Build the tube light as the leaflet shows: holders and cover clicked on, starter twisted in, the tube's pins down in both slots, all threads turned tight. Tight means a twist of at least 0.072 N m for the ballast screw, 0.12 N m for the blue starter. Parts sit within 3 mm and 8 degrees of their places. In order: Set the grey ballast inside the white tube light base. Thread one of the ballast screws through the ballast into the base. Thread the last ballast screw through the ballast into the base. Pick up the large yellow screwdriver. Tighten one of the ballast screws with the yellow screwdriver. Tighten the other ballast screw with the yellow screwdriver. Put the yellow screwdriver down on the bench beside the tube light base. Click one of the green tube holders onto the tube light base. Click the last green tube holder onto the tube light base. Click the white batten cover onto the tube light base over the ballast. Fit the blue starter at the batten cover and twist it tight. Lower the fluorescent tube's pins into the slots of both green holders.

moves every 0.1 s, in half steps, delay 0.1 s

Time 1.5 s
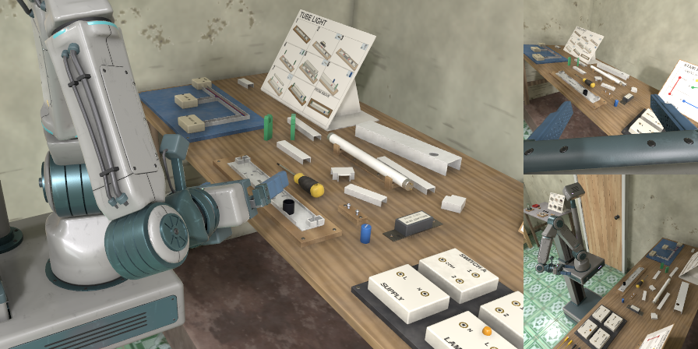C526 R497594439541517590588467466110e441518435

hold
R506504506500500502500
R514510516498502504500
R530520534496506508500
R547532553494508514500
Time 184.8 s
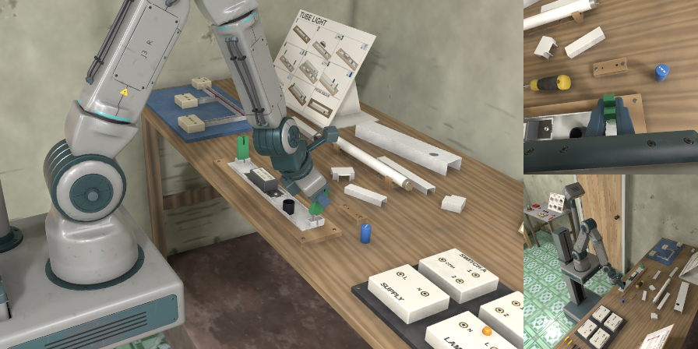C526 R534649529544579543547520414012e473524488

R496510498
R496512498
R498514498
R500514498
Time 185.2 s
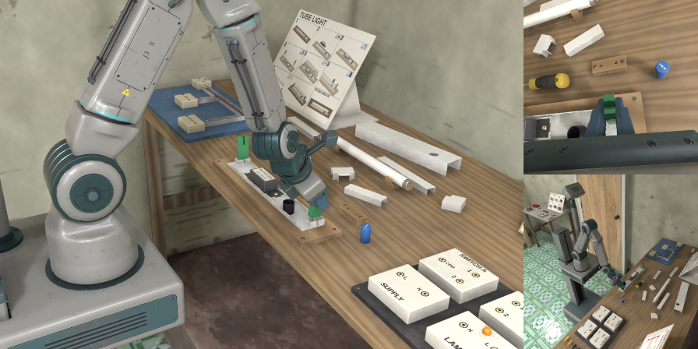C526 R533651528544579543547521414012e475525489

R504508500
R506504500
R508504500
R508504500498500498500
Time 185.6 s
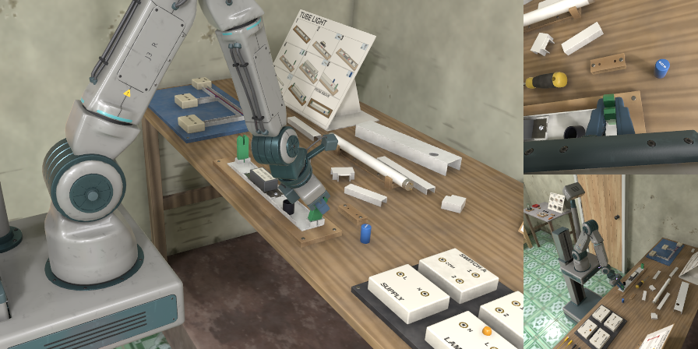C526 R534652528544579544547521414012e477526490

R504504502492502488500
R500504502486502478500
R498504502484502478500e463508576
R498504502486502482500e459514580
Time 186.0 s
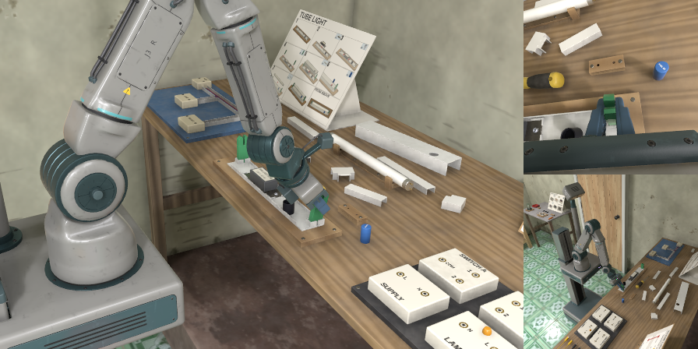C526 R533653529550577539548513413012e474526497

R498504502488500482500e449522593
R500504500494500486500e457524577
R502506500
R502510500e494514528
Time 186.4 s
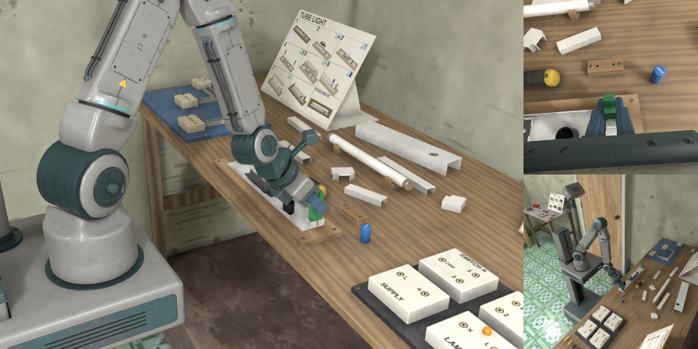C526 R533653529559574533548501412012e464529513

R500514500e498516528
R500518500e500518528
R500520500e500518526
R500514500498500502500e500512518
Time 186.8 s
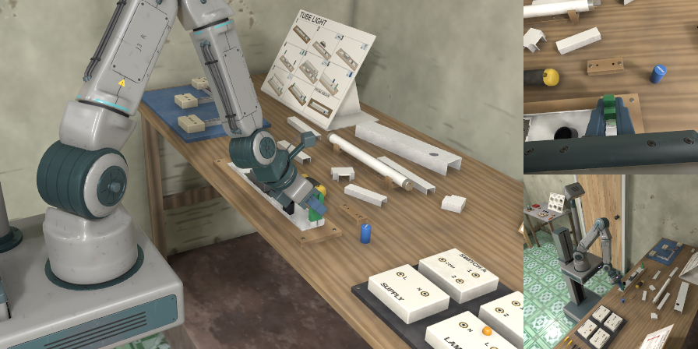C526 R533655529560573533548501412012e463532518

Re504508512
hold
hold
R500510498
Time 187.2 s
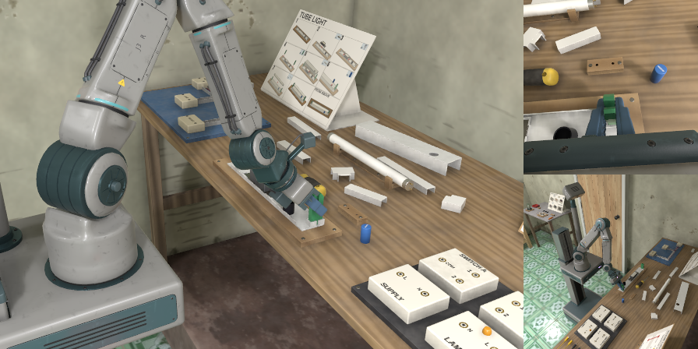C526 R533655529560573533548501412012e462532519

R500508498e498508512
R500504498500500502500e494508514
R500502500e492506512
R500498500500500500500e492502508
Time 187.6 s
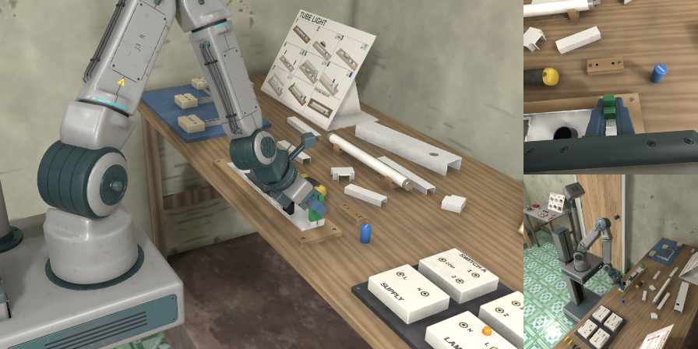C526 R533655529560573533548501412012e461533520

R500496500e492502506
hold
hold
hold
R500500500500500500500
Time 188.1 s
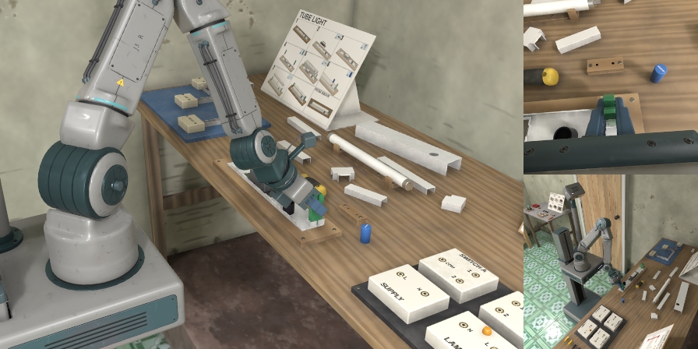C526 R533655529559573533548501412012e460533522

hold
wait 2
R500500500500500500516
hold
hold
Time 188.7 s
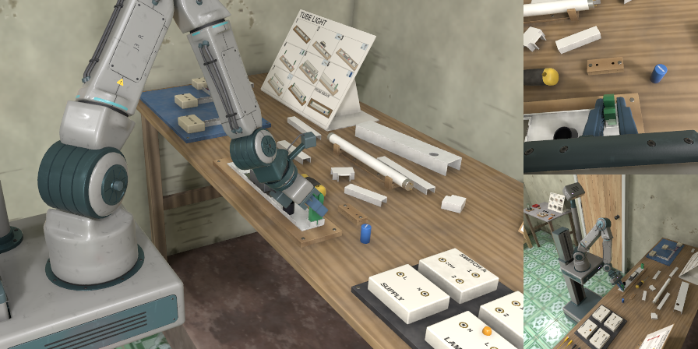C526 R533655529559573533548501412028e460533522

hold
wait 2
R500484498e486490494
R500462498e468478484
R498436500502500500500e450462465
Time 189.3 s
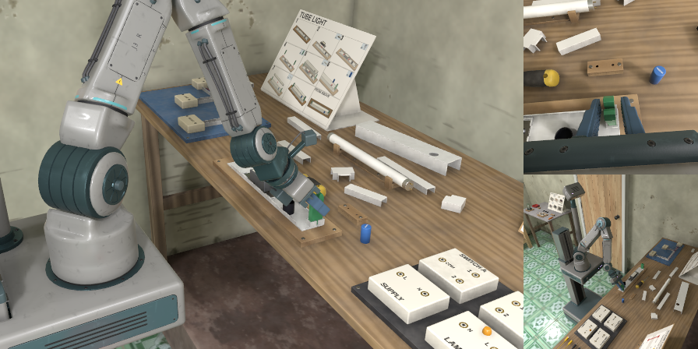C526 R533652529559573533548501412028e459533521

R500420500
R500412500
R502414498
R500432500
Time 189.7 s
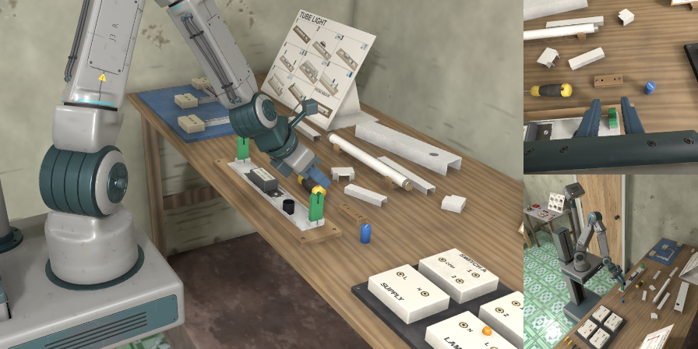C526 R532635529559573534548502412028e449522508

R500456500
R500478502
hold
hold
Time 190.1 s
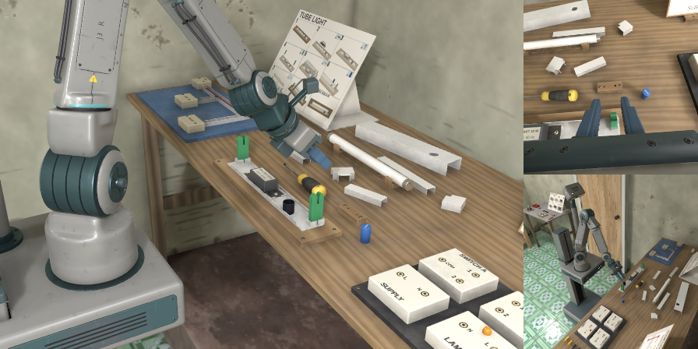C526 R532627529559573534548502412028e444516495

hold
B499500502
B496500509
B492500520
B487500532
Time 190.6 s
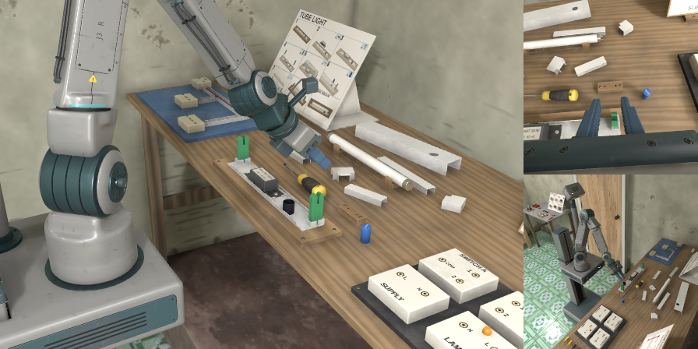C526 R532627530559573534548502413028e443516495

B483499543
B480499552
R498500502 B476499559
B473498565
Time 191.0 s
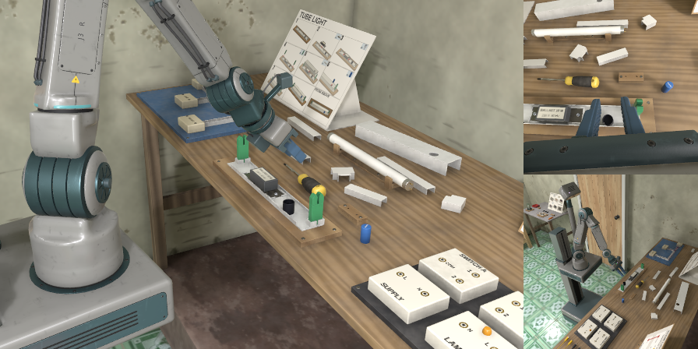C526 R517627539555573541558502419028e434516494

B471498572
B469498577
B467497579
B466497583
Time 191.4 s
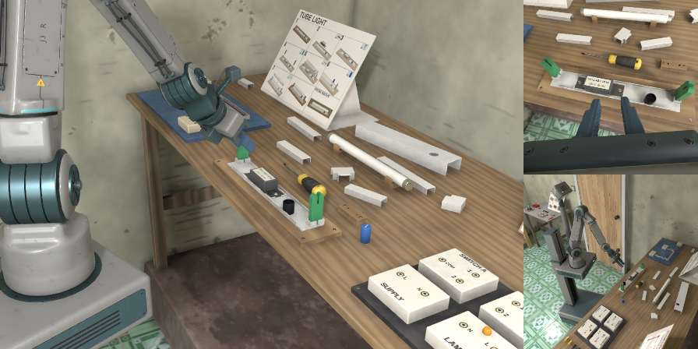C526 R489627550545573551573501432028e417516489

R498498500 B466497582
B467497580
B468497578
B469497574
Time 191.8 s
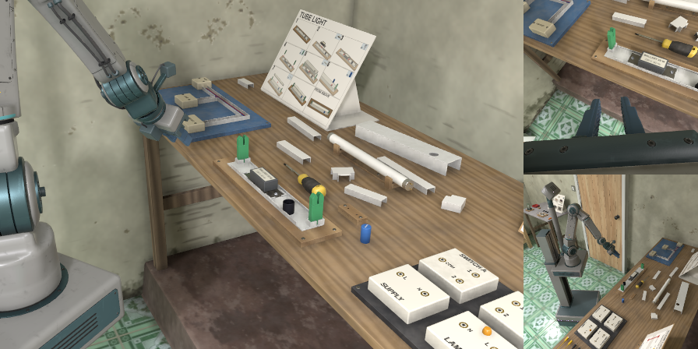C526 R453627556532573560588501452028e398516479

B471498568
R502500498 B474498561
B477498555
B480498547
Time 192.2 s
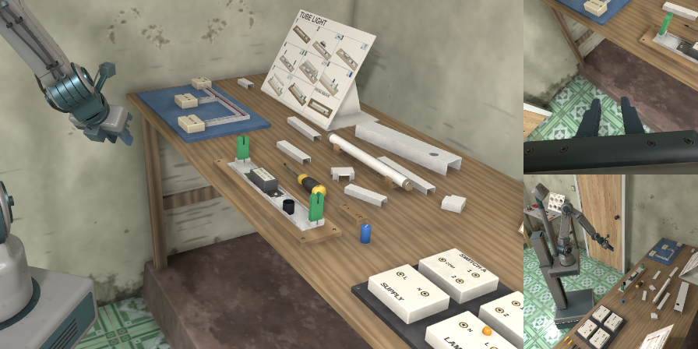C526 R423627553518573566596501471028e384516467

R502500500 B484499537
B488499527
B492499518
R502500502 B497499509
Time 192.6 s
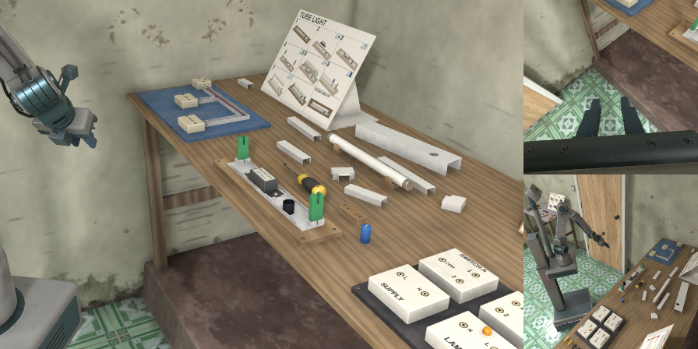C526 R406627549511573568599501483028e378516459

B502499506
B508499513
B514500526
B520500540
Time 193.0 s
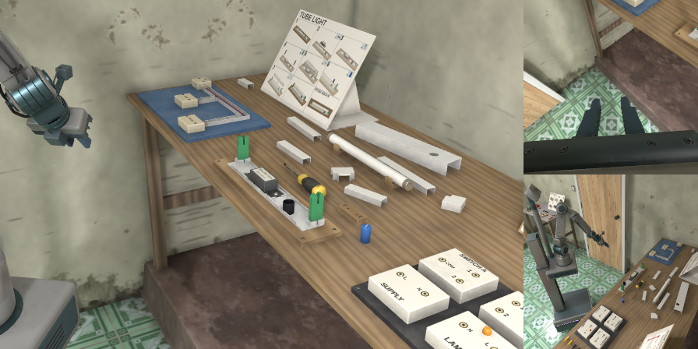C526 R404627550509573568599502485028e377516459

R498502500 B525501550
B530501558
R498500500 B535502566
B539502573
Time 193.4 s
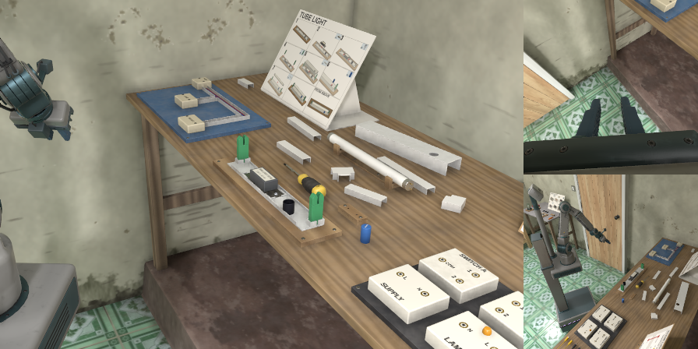C526 R387627561500573568600502498028e373516467

R498500502 B542503579
B544504583
B546504586
B546504586
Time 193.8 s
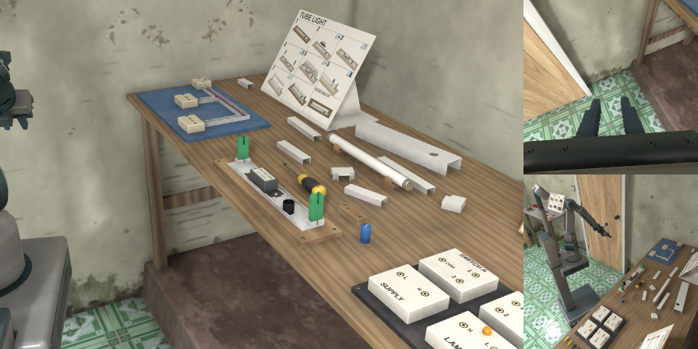C526 R357627575486573567598502519028e363516480

B546504585
B546505584
B545504579
B542504573
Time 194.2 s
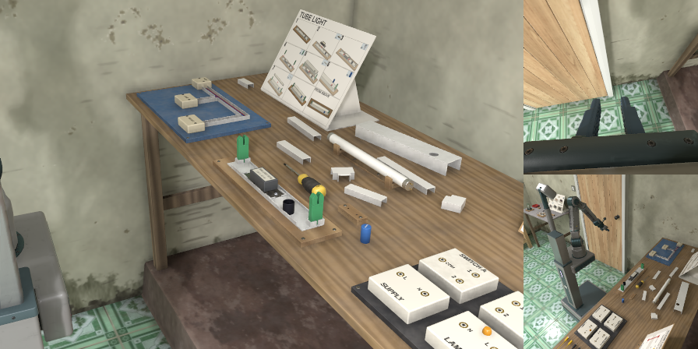C526 R319627582470573561590502543028e348516492

B539504567
B535503561
B530503550
R502500500 B525502541
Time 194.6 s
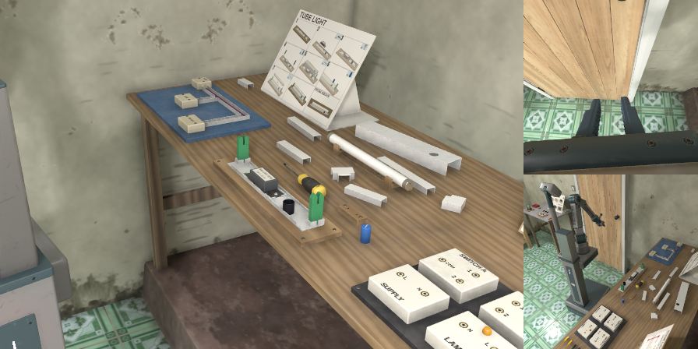C526 R287627580458573554580501561028e334516498

B520502533
R502500500 B514502522
B508502513
R504498502 B503501503
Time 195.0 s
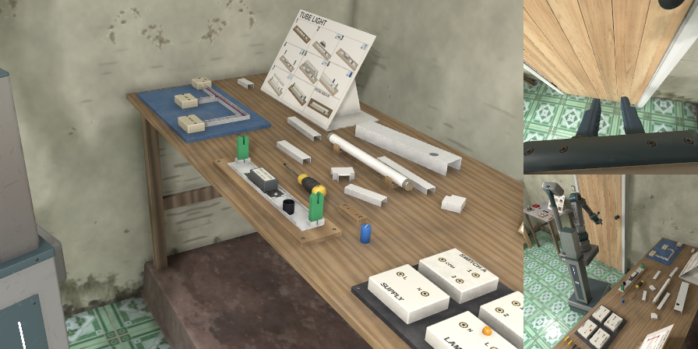C526 R270627578452573549573501569028e326516501

B502501497
B504501491
B508501484
B511501476
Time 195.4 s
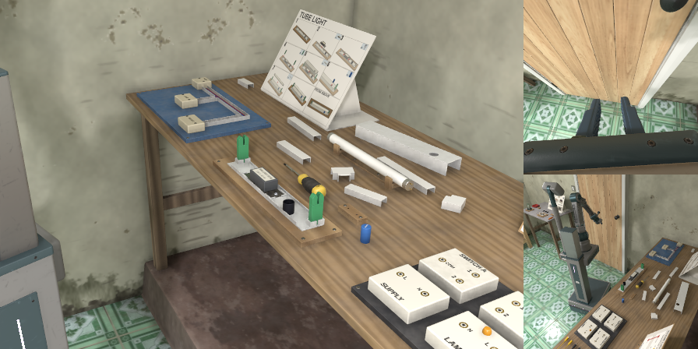C526 R270627579452573549573502568028e325516502

B514501469
B517501462
B519500455
R502500502 B522500448
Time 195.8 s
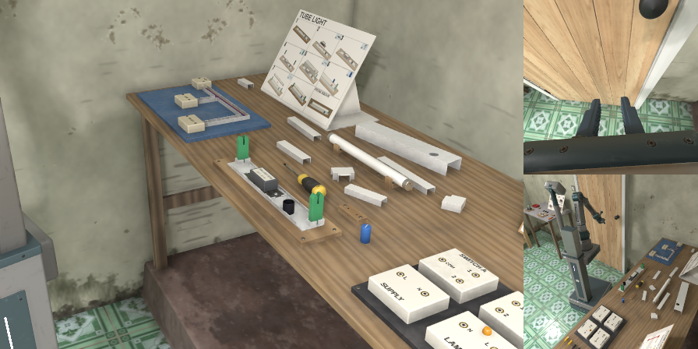C526 R273627590456573552578502563028e322516509

B525500442
B527499436
B529499428
B531498424
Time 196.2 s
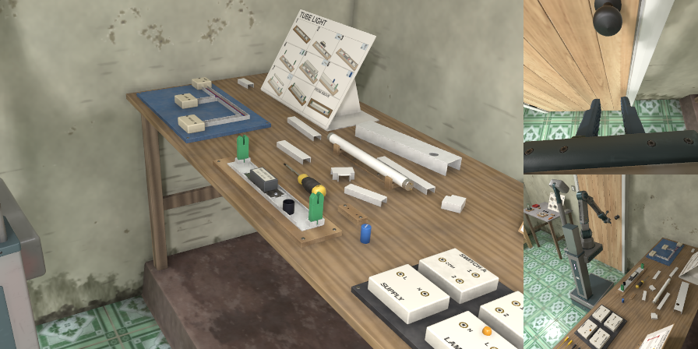C526 R282627609464573558586501552028e320516523

B534498421
R502502502 B536497416
B537497414
R502500500500502500500 B538496412
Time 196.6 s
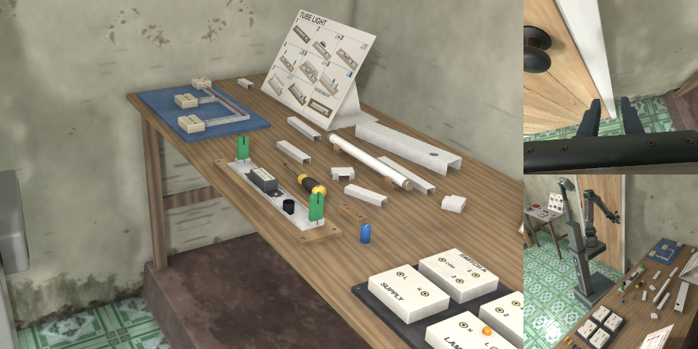C526 R300627634476573564594501533028e319516542

B540496411
R500500500 B541495409
B542495409
B542495409
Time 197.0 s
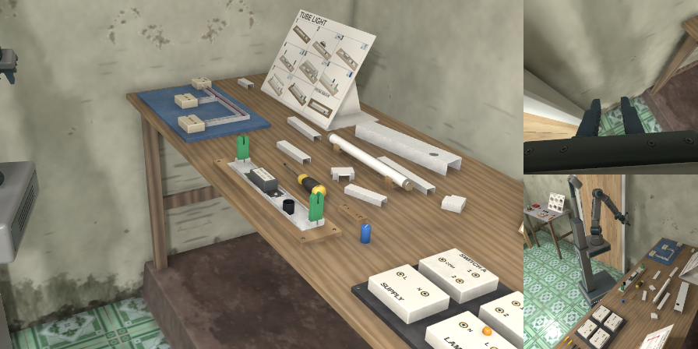C526 R327627659494573568600501508028e323516564

B543495411
B543495411
B543495412
B543495414
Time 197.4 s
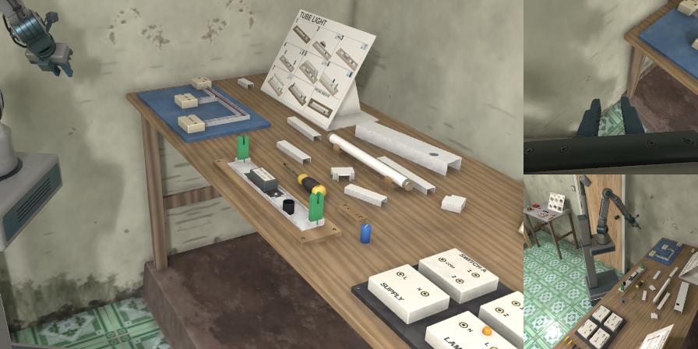C526 R363627677512573567598501481028e334516587

B542495416
B541495418
B540495420
B539495424
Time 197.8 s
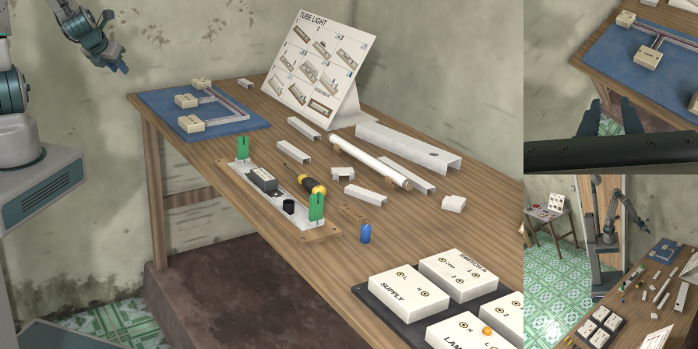C526 R402627685529573562590501456028e350516606

B538496427
B537496430
B535496432
R500500500 B533496435
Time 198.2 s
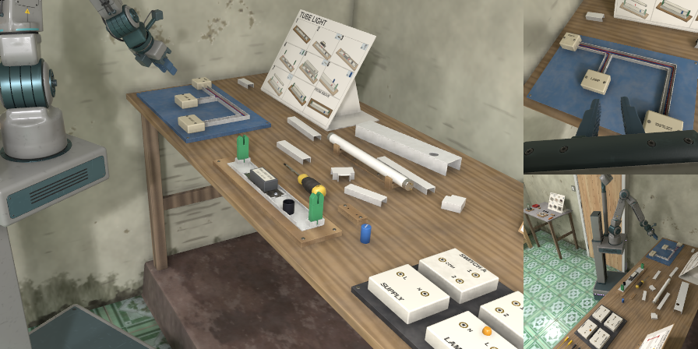C526 R437627684542573554577501437028e368516619

B530497440
B528497446
B526497451
B524497457
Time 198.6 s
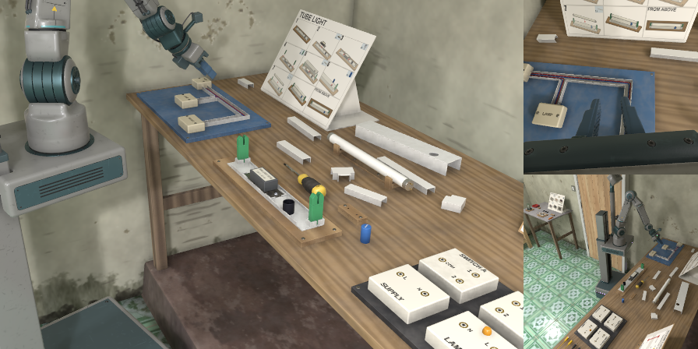C526 R466627676552573544563501423028e386516626

B522498463
R498498500 B519498469
B516498473
R500500502500498500500 B513498477
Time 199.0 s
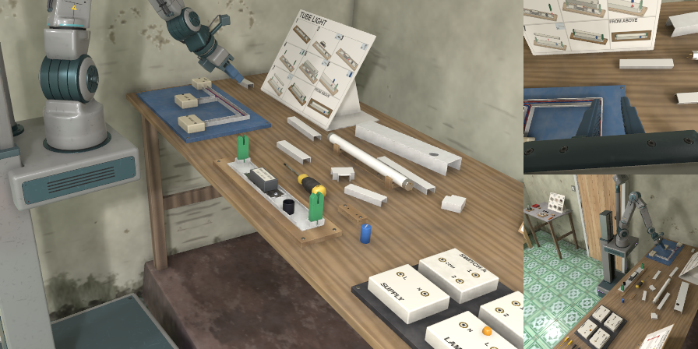C526 R485627667558573537552502415028e399516629

B510498482
R498500500 B507499487
B505499491
R498498500
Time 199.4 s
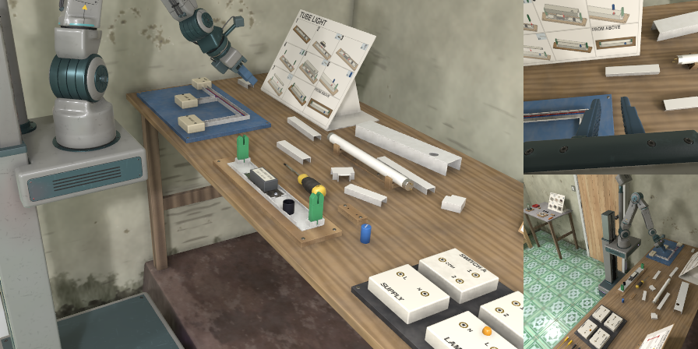C526 R494627663559573533548502412028e405516630

hold
hold
hold
hold
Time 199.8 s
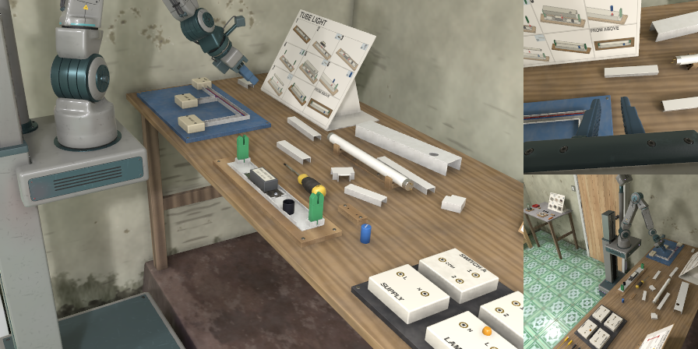C526 R494627663560573533547501412028e406516630

hold
hold
hold
hold
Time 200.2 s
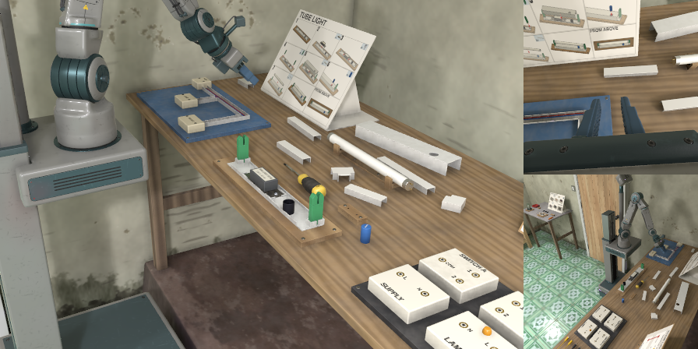C526 R494627663560573533547501412028e406516630

hold
R514502494500506502500 B500500500
R530506488502512504500
R558514481504522508500
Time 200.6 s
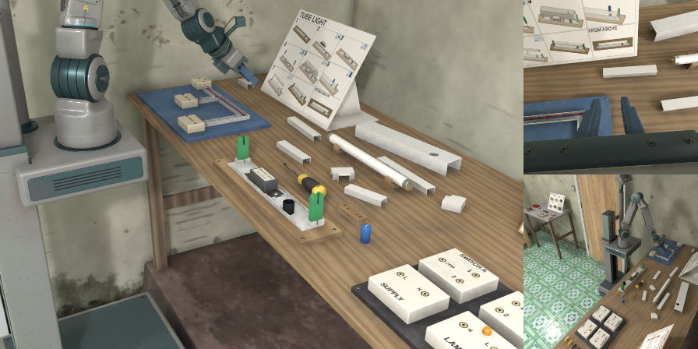C526 R495627662560573532545502411028e406516630

R580518471506532512500
R598522465506540512500
R606522461506544510540
R610522459508546508540
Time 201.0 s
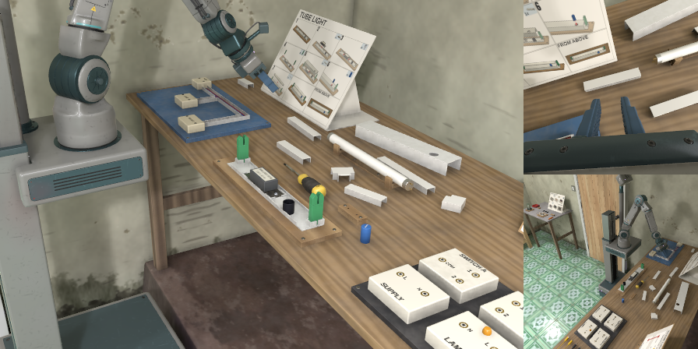C526 R511631657560577521524508403028e419520633

R615522457508546506540
R615522457508548504516
R614522459508548502500
R614522459508548500500
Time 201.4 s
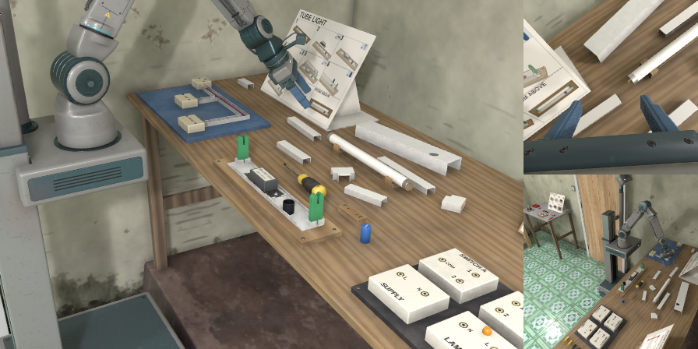C526 R536636648561579504490513401082e438528632

R615522457506548498500e580564505
R615520457506548494500e578572505
R614520459506548490500e576580505
R612520461506546488500e574586503
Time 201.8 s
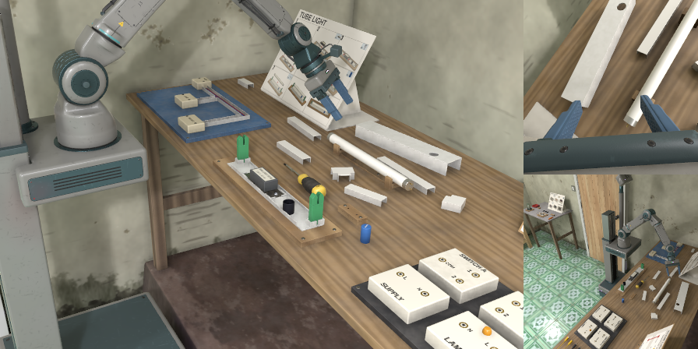C526 R560640639560579487456519412082e456542632

R608520461506544488500e572592499
R600518463506540488500e566598495
R590516469504536486500e558602495
R566510479502526488500e542584494
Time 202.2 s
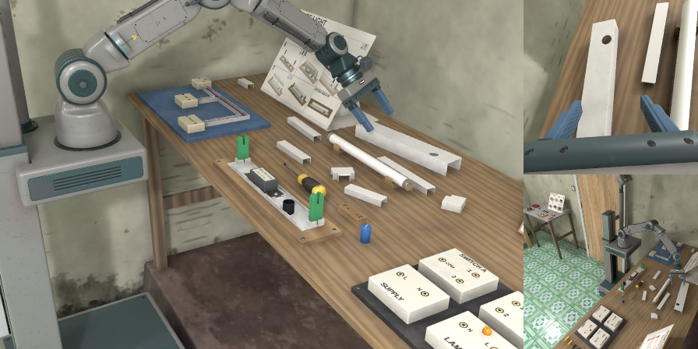C526 R583644630559576471431527433082e472562631

R542506489502516492500e526556492
R520500496e512526494
Re504508500
hold
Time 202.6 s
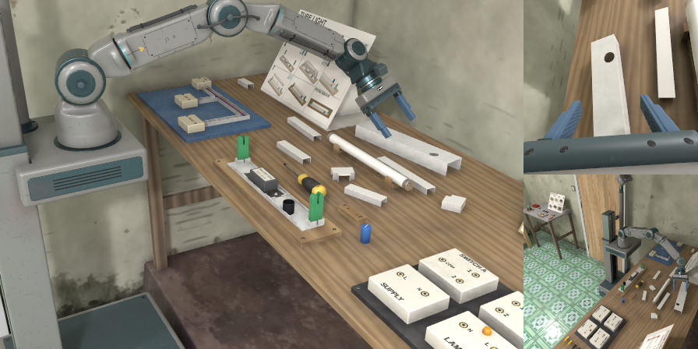C526 R593646626558573464424533444082e479575629

hold
hold
hold
R504508504
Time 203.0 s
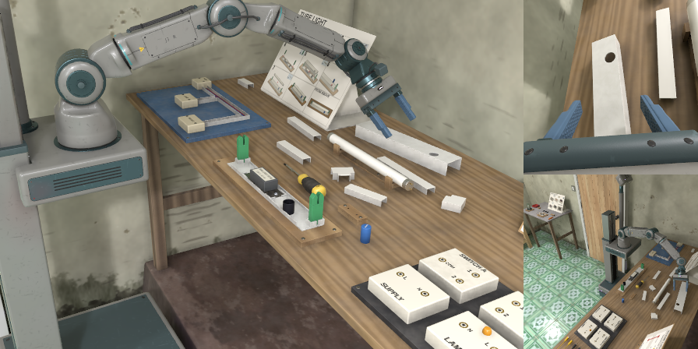C526 R594646626558573464424533443082e478575629

R508520506
R512536510
R514544512498498498500
R512544512
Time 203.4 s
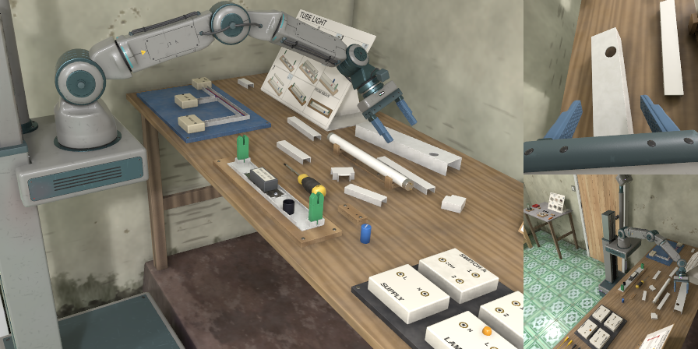C526 R595651628558573464425532443082e480580629

R510536510
R506524506
R504514504
R502506502
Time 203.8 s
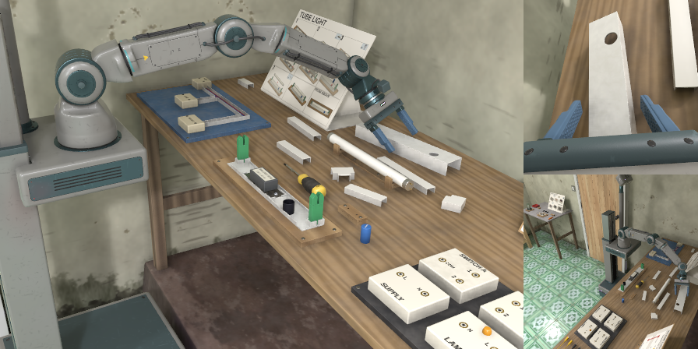C526 R597658630559572464425533442082e482588631

hold
hold
R500498500500500500460
R500498500500500500460
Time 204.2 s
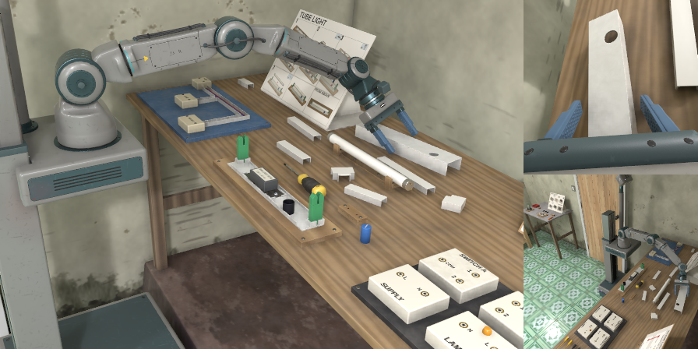C526 R598659630559572464425533442080e482589631

R500500500500500500460
R500502500500500500490
R500504500500500500490
R500502500500500500490
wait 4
R500500500
R500494500
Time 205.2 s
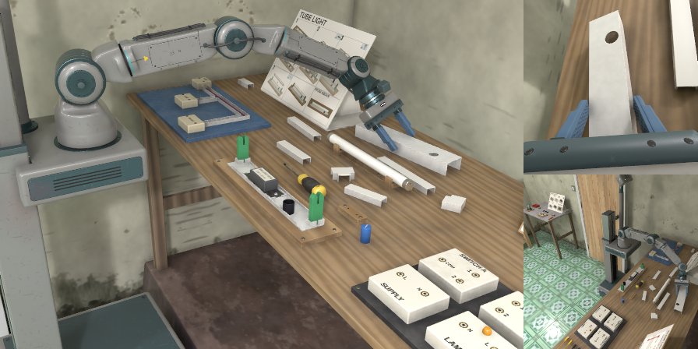C526 R598658630559572464425532442062e482589631

R500484500
R498474496
R492468484502502500500
R484460468
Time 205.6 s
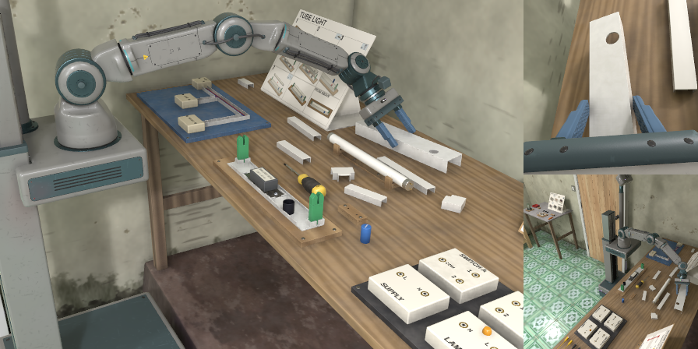C526 R597655630559572464425532442061e482587630

R471454448500504500500
R455456427498506502500
R437460417498508502500
R423468417500508502500
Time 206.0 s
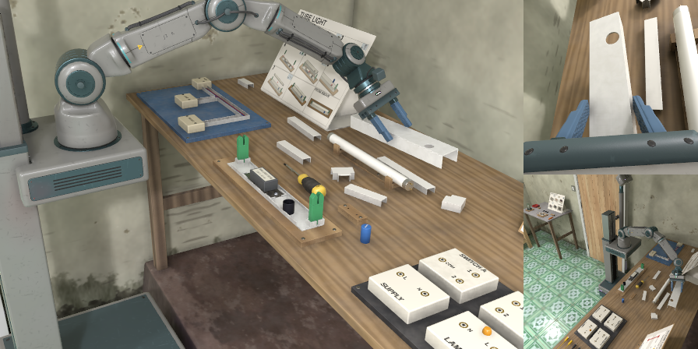C526 R590646617558572462423532445061e478571627

R411474421500508502500
R405480423498508502500
R403484425498506502500e446430505
R401486429498506502500e448440509
